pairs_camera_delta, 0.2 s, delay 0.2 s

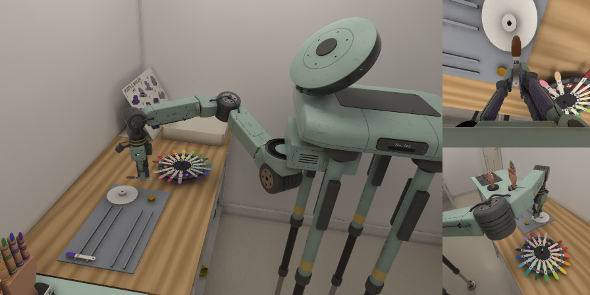R -308 109 1282, 0 86 51, -9 -50 86, 11. Base. Camera 853, 7 -86 -50

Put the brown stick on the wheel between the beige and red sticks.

position x=+43 y=-58 z=+107 rotation rx=+0.1 ry=-5.0 rz=-1.8 grip=-3 | base forward=+0 left=+0 turn_left=+0.0
